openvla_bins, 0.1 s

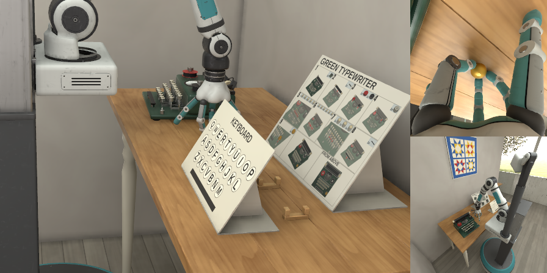R 18 -22 1793, -6 94 33, -2 33 -95, 29, tips 0 -22 146, 103 -33 138, 14 19 146, -13 18 146, -103 -33 137. Base. Camera 580, 7 -94 -33

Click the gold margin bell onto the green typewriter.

128 117 124 128 128 128 24 128 127 128 129 128 128 128 128 128 128 129 128 129 128 129 128 128 128
